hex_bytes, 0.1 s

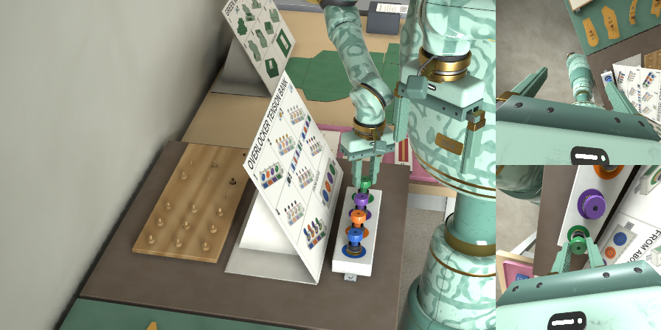R 254 1000 1539, 0 100 0, -93 0 -36, 29. L 264 612 1025, 0 100 0, -66 0 75, 110. Base. Camera 1080, 0 53 85, 100 1 0

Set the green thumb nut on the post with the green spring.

8008008008057FCAA2CE3800800800800800800000800800800
